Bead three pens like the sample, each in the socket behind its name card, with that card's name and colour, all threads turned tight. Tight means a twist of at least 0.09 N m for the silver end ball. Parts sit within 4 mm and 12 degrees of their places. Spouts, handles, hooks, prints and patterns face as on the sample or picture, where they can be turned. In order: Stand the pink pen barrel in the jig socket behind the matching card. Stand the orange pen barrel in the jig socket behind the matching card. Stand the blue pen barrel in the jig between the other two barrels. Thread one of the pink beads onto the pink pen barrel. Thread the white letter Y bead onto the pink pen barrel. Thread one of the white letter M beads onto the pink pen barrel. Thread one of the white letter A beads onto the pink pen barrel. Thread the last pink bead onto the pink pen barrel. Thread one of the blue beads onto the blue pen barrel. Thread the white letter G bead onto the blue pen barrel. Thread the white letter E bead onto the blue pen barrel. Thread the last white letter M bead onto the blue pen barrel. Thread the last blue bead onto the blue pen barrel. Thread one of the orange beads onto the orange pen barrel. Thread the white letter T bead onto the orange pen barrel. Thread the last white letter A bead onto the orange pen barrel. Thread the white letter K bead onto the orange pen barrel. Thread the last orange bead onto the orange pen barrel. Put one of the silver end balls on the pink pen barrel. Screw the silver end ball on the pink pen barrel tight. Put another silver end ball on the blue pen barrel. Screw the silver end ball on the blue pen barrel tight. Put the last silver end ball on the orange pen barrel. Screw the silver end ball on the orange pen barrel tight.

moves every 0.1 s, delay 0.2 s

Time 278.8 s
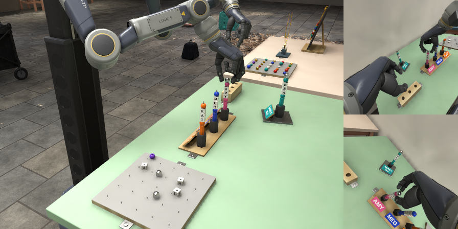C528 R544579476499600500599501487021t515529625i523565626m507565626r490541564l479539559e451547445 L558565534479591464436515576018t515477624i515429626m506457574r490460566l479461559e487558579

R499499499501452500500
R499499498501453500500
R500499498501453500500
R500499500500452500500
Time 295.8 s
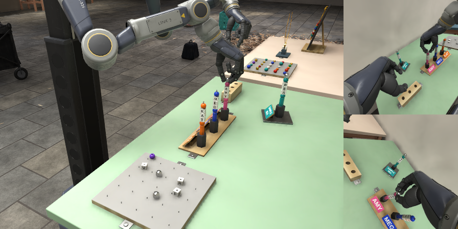C528 R545579476500600500600500491006t515534624i524556625m506554625r490540565l479539559e450547442 L558565534479591464437515576018t515477624i515429626m506457574r490460566l479461559e487558579

R499499500500518500500l501500498
R499499500500518500500m500493497r500500497l500500498
R499499500500519500500
R499499500500519500500r500501497l500500498
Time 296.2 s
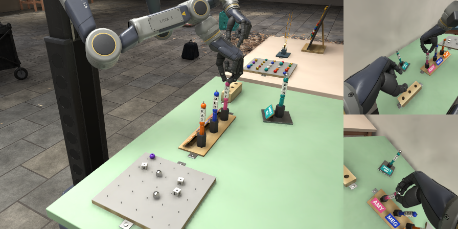C528 R545579476500600500596500473005t516535624i524556625m506553625r490540561l479539555e452547445 L558565534479591464437515576018t515477624i515429626m506457574r490460566l479461559e487558579

R499499500500518500500
R499499500500518500500e512494508
R499499500500518500500t500515495r500501498l500501499
R499499500500518500500
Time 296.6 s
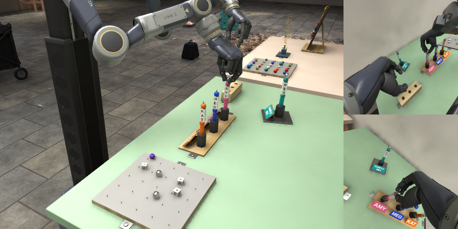C528 R545579476500600500583500444005t516534624i524555625m506554625r490541558l479540553e457545451 L558565534479591464437515576018t515477624i515429626m506457574r490460566l479461559e487558579

R499499500500519500500
R499499500500519500500r499501499l500501499
R499499500500518500500
R499499501500518500500
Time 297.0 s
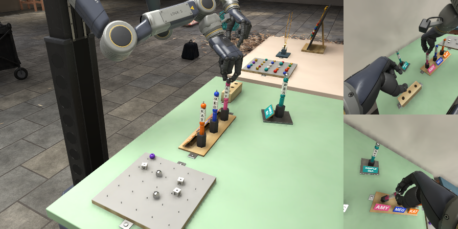C528 R545579476500600500567500426005t515534624i524555625m506554625r490541557l478540552e461543454 L558565534479591464437515576018t515477624i515429626m506457574r490460566l479461559e487558579

R499499500500519500500
R499499500500517500500
R499499500500510500500t502516495m499492496r500501499
Rt502517495
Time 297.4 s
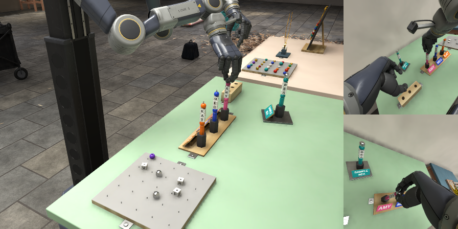C528 R545579476500600500543500410005t515534624i524555625m506554625r490542556l478541551e466540460 L558565534479591464437515576018t515477624i515429626m506457574r490460566l479461559e487558579

Rt502517494i498492497
Rt502517494
Rt502517494i498491497m500491496
Rt502518494i498490496
hold
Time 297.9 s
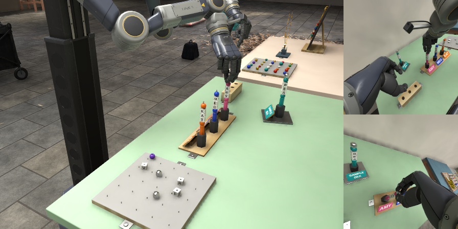C528 R545579476500600500535500406004t515535624i524555625m505553625r490543556l478541551e468539462 L558565534479591464437515576018t515477624i515429626m506457574r490460566l479461559e487558579

R500500499t502519493
hold
Rt502521492m500491495
Ri497490496
hold
Rt501511497i499495498m500495498
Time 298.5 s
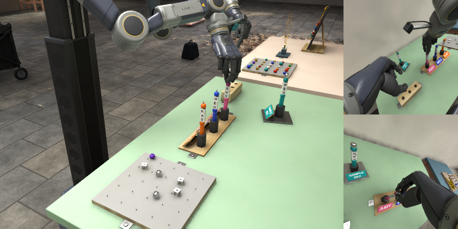C528 R545579476500600500535500407004t515535624i524555625m505553625r490543556l478541551e468539462 L558564534479591464437515576018t515477624i515429626m506457574r490460566l479461559e487558579

R499499500t501500500i501500500m500500501
Rt500499500i501501500m500501500
Rt500498500i500503500m500503500
Rt500497499i500504499m500504499
Rt500495500i500507500m500510500r500499502l500500502
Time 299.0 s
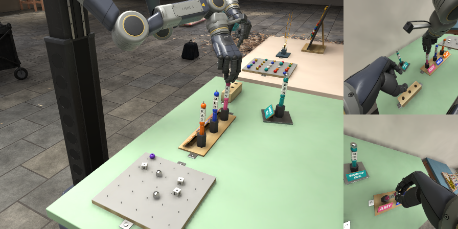C528 R545579476500600500535500406007t515532625i524556625m505554626r490543556l478541551e468539462 L558565534479591464437515576018t515477624i515429626m506457574r490460566l479461559e487558579

Ri500506500m500510500r500498506l501497503
Rt500499500m501506500r500499504l501498505
Ri500502500r500497504l500499502
Rr500498503l500500502
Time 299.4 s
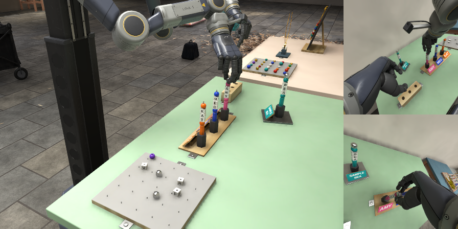C528 R545579476500600500535500407020t515528624i524562625m505563625r490542558l478540553e468539462 L558565534479591464437515576018t515477624i515429626m506457574r490460566l479461559e487558579

Rr500499503
Rr500500502l501500502
Rr500500502
Rr500500502l501500502
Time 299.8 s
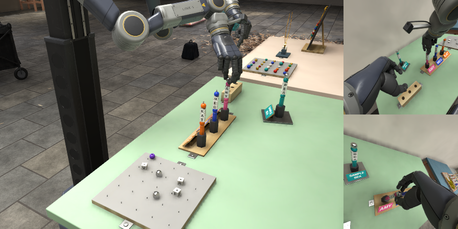C528 R545579476500600500535500406021t515529624i524564625m506565625r490539563l478539557e468539462 L558565534479591464437515576018t515477624i515429626m506457574r490460566l479461559e487558579

hold
R498499499500494500500r500501501l500500502
R498499499500481500500r500501501
R498500499500467499500e481512475
R498500499500457499500
R497500499500451500500
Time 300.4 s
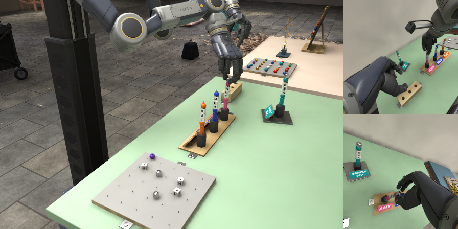C528 R545579476500600500547500412021t515529624i524564625m506565625r490540566l478539559e466541460 L559565534479591464437515576018t515477624i515429626m506457574r490460566l479461559e487558579

R497499499500448500500
R498499500500448500500e478504472
R498499500500449500500
R499499499500449500500
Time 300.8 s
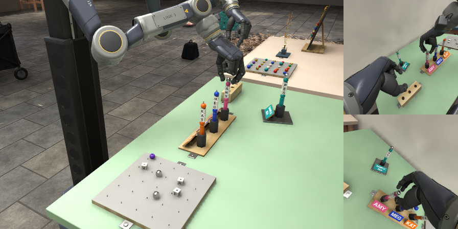C528 R545579476499600500593500463021t515529624i524564625m506565625r490540566l478539559e454546447 L558565533479591464437515576018t515477624i515429626m506457574r490460566l479461559e487558579

R499499498501450500500
R499499498501451500500
R499499498501451500500
R499499499501450500500
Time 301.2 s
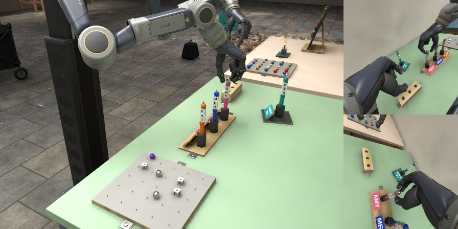C528 R544579476499600499593501537021t515529624i524564625m506565625r490540566l478539559e451543437 L558565534479591464436515576018t515477624i515429626m506457574r490460566l479461559e487558579

R499499500500449500500
R499498500500451499500
R499497501501459500500
R498498501501471500500
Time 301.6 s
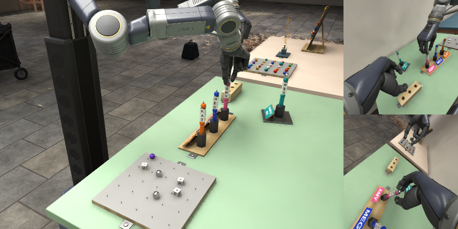C528 R544579475499600499543501590021t515529624i524564625m506565625r490540566l478539559e462533435 L558565533479591464437515576018t515477624i515429626m506457574r490460566l479461559e487558579

R498499500500485499500
hold
R498499499500500500500
hold
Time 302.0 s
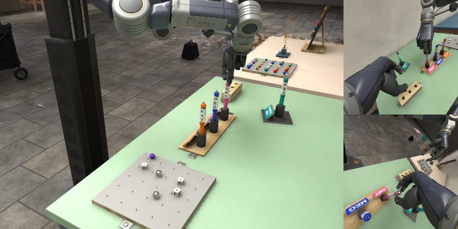C528 R545579476500600500500500600021t515529624i524564625m506565625r490540566l478539559e472524442 L559565534479591464437515576018t515477624i515429626m506457574r490460566l479461559e487558579

hold
R499499500500501500500t500504500i500496500m500495500
R498499500500502500500
R498500499500503500500t500504500i499496500m500495500
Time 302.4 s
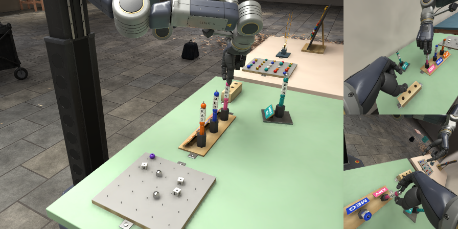C528 R545579476500600500500500600021t515529624i524564625m506565625r490540566l478539559e473523442 L558565533479591464437515576018t515477624i515429626m506457574r490460566l479461559e487558579

R498500499500505500500t500503500i499496500m500495500
R498499500500514500500t500503500i500496500m500495500e487509488
R498500500500526500500t500504500i500496500m500495500
R497500499499539500500t500499500i500496500m500500499
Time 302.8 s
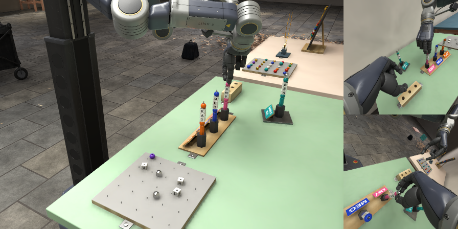C528 R545579475500600500504500600011t515533624i523559625m506559625r490540566l478539559e472525441 L558565534479591464437515576018t515477624i515429626m506457574r490460566l479461559e487558579

R497500500500547499500t500502500i499500500m500498499
R498499500501549499500t502506498i499499499m500496498r500500498l501500499
R498499500501548500500t502510497i499498499m500494498r500500497l501500497
R499499501500547500500r500500497
